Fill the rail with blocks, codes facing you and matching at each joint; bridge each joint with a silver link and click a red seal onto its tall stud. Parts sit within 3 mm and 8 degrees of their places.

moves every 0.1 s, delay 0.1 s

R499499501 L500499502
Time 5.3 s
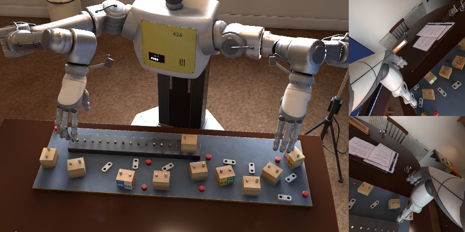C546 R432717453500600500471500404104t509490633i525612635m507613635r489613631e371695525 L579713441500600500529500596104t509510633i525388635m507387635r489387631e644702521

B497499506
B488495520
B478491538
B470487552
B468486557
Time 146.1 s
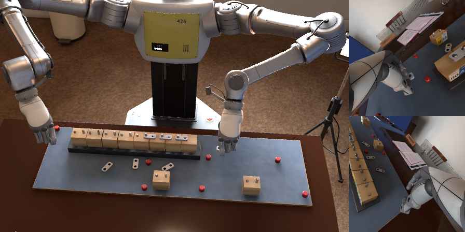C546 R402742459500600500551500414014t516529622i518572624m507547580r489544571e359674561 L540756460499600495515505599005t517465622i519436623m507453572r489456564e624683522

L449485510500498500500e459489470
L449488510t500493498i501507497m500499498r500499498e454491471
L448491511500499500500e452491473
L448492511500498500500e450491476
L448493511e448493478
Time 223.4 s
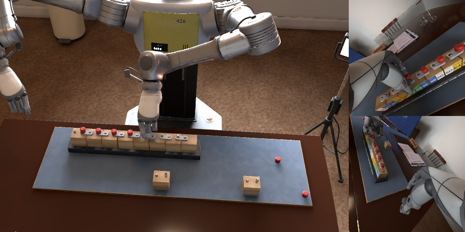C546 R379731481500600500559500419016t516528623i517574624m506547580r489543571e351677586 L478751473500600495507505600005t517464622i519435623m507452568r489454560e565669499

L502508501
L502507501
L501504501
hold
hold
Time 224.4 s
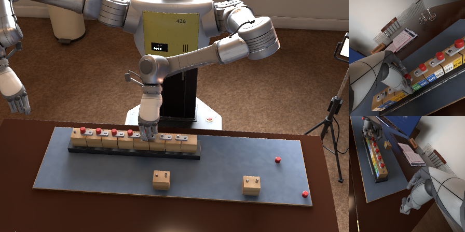C546 R379731481500600500559500419016t516528623i517574624m506547580r489543571e351677586 L479754473500600495507505600007t517465622i518434624m507452568r489454560e564671497

L501499501t500501500i500499500
L501497501t500503500i500497500
L502494500t499506500i499494500m500501504r500501503
L508483500500501500500t499505500m500501506r500502506
L517472499500503500500m500500507r500503507e521482511
L533473498500506500500m500500507r500502507e539484515
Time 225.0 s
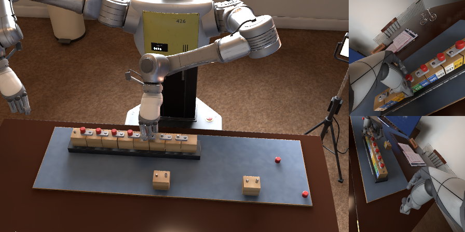C546 R379731480500600500559500419016t516528623i517574624m506547580r489543571e351677586 L480751473500600495507505600014t516470622i518428623m507453571r489455563e566670499

L546480496500508500500m500500506r500501505e555493517
L553489495500509500500m500501505e561503518
L556496494500509500500e562507521
L555501494500510500500r500500501e560510525
L555504495500510500500e557512529
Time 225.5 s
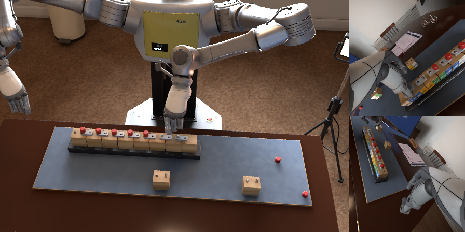C546 R379731480500600500559500419016t516528623i517574624m506547580r489543571e351678586 L503742470499600495521505598016t516472622i518427623m507453580r489457571e595666509

L555505495500510500500
L555506495501509500500
L555508495501509500500
L555509495500509500500
L554509495500510500500e533508538
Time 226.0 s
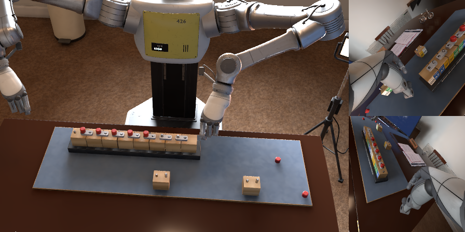C546 R379731481500600500559500419016t516528623i517574624m506547580r489543571e351678586 L532746467498600496539504592015t516472622i518427623m507453580r489457571e624674527

L554509495500510500500e527506536
L554509495500509500500e522505533
L554510495500509500500e517503530
L554510494500509499500
L553509494500510499500
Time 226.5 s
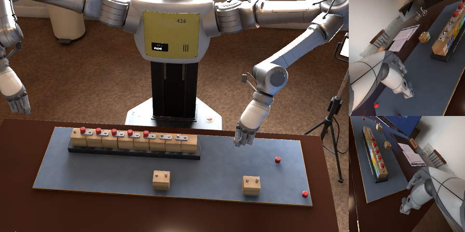C546 R379731481500600500559500419016t516528623i517574624m506547580r489543571e351678586 L561751464497600496555505584015t516472622i518427623m507453580r489457571e638677546

L553507495500510499500
L550505495500509499500
L541503497500507499500
L529501498500505500500
L515500499500503500500
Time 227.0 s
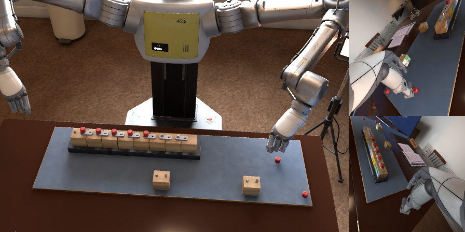C546 R379731480500600500559500419016t516528623i517574624m506547580r489543571e351678586 L588755461496600496567505574015t516472622i518427623m507453580r489457571e643679556

hold
L500499501
hold
hold
hold
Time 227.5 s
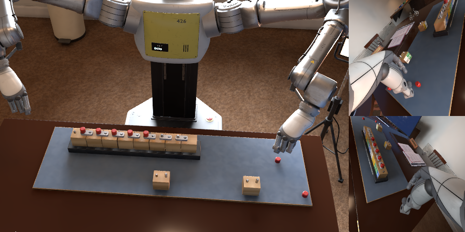C546 R379731480500600500559500419016t516528623i517574624m506547580r489543571e351678586 L592755461496600497569505572015t516472622i518427623m507453580r489457571e643680557

L499499501
hold
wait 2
L500511502
L500524502
L500534501e496503486
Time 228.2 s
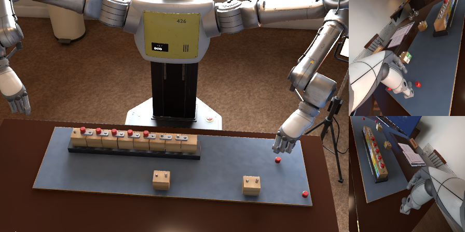C546 R379731481500600500559500419016t516528623i517574624m506547580r489543571e351678586 L591757461496600497569505572015t516472622i518427623m507453580r489457571e643680556

L500536500
L500529500
L500520501
L500509502
hold
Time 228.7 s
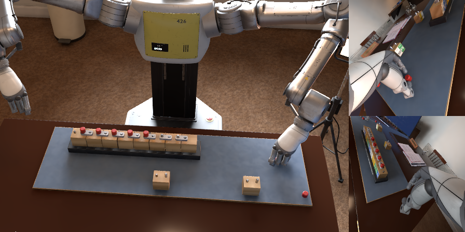C546 R379731480500600500559500419016t516528623i517574624m506547580r489543571e351678586 L591773461496600497569505572015t516472622i518427623m507453580r489457571e642682550

L500501501t500500501
hold
Li500501500
Lt501496501i501505500
hold
Li501505500
Lt500496500i500505500
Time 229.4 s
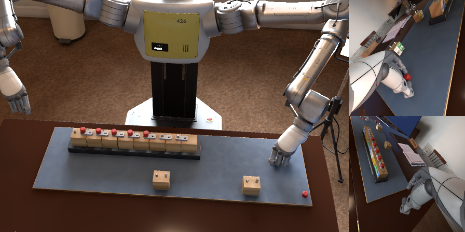C546 R379731481500600500559500419016t516528623i517574624m506547580r489543571e351678586 L591773461497600497569505572012t516470622i518431624m507453580r489457571e642683550

Lt501496500i500505500
Li500505500
Lt501496500i501505500
Lt500501500i500501500
L500500501t500498500i500502499m500500499r500500499
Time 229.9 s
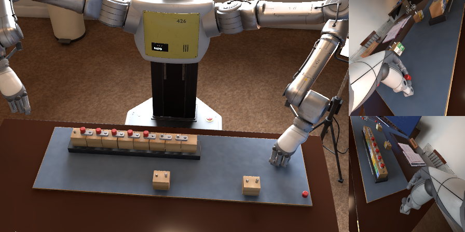C546 R379731480500600500559500419016t516528623i517574624m506547580r489543571e351678586 L591773461496600497569505572007t517467622i519436624m507453580r489457571e642683550

L500497502t500495499i501505498m500500496r500500497
L500493502t500495499i501505498
L500487501t500494499i501505498m500500496r500500497
L498484501i501505498m500500497r500500497
L488483502500498499500m500500497r500500497
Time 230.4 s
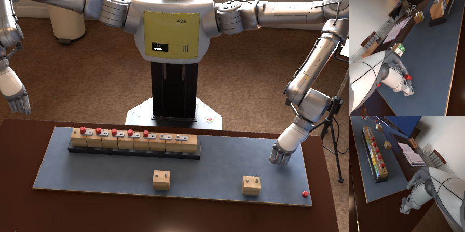C546 R379731480500600500559500419016t516528623i517574624m506547580r489543571e351678586 L591771461496600497569505572006t517467622i519437623m507453576r489457568e642682551

L476482503500495499500m500500497r500500497
L463482505500492500500
L453483507500491501500m500500497r500499497
L449486507500490501500
L448487507499489501500m500500497r500499497e489499477
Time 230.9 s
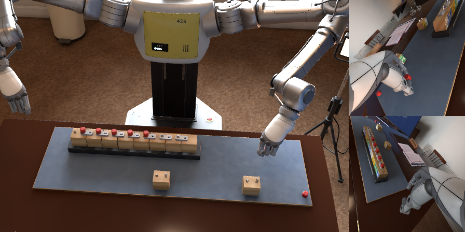C546 R379731481500600500559500419016t516528623i517574624m506547580r489543571e351678586 L576762462498600497562504579005t517466622i519437623m507453572r489457564e641680551

L448488507499489501500
L448488507500490501500m500499498r500499498
L448489507500490501500
L448489507500489500500
L448489507500489500500m500499499r500498500e465492459
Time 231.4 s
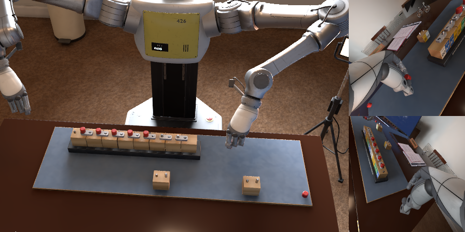C546 R379731480500600500559500419016t516528623i517574624m506547580r489543571e351677586 L548756466498600496545505589006t517466622i519437623m507452568r489455561e633679536

L448489507500490501500e460490460
L448490507499490501500e456490461
L448491507499490500500
L449491507500490500500
L448492507500489500500e442487469
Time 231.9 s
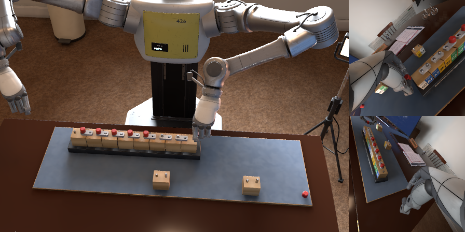C546 R379731480500600500559500419016t516528623i517574624m506547580r489543571e351678586 L520751469499600495527505596006t517466622i519437623m507451567r489453561e612674515

L449493507500490500500e439487474
L453496507500491500500e443491479
L465500505500493500500
L478504503499495500500
L490503502
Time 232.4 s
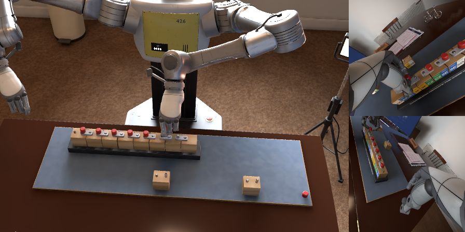C546 R379731480500600500559500419016t516528623i517574624m506547580r489543571e351678586 L494749472500600496510504599006t517466622i519437623m507451567r489453561e582669502

hold
L501499501500500501500
hold
L501500501
L501502500
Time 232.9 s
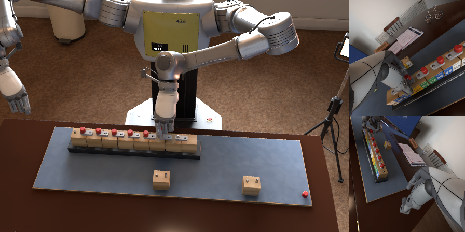C546 R379731481500600500559500419016t516528623i517574624m506547580r489543571e351678586 L492750472499600495507505600006t517466622i519437623m507451567r489453561e579670501

L501504500
L501506500
L501507500
L501508501
L501507501
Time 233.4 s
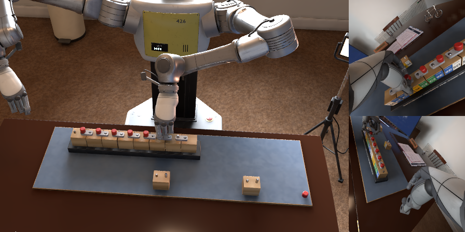C546 R379731480500600500559500419016t516528623i517574624m506547580r489543571e351678586 L492752472499600495507505600006t517466622i519437623m507451567r489453561e579672500

hold
L501501501
hold
hold
L501499501t501496499i500503499
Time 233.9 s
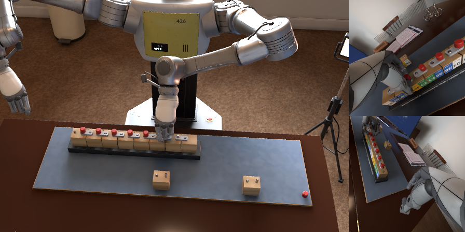C546 R379731480500600500559500419016t516528623i517574624m506547580r489543571e351678586 L492754472499600495507505600006t517466622i519437623m507451567r489453561e578673499

Lt500499500i500501500
Lt500501500i500499500
hold
Lt500501500
Lt500501500i500499500
